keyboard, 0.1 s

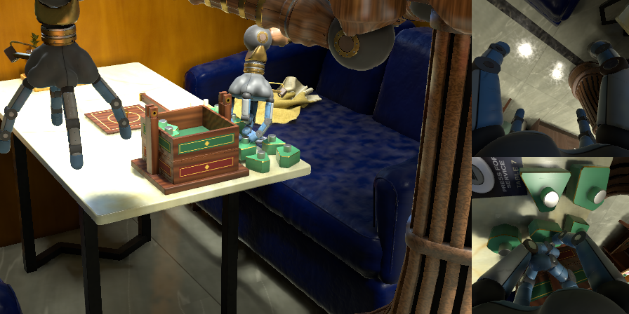R 44 828 2096, -10 91 -41, -23 -42 -88, 0, tips 0 11 160, 18 0 178, 0 -25 113, -19 0 178. L -301 537 1338, 0 100 -1, -35 1 94, 195, tips 0 110 179, 110 0 179, 0 -110 179, -110 0 179. Base. Camera 895, 1 39 92, 100 -2 0

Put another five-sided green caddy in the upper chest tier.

R> r21
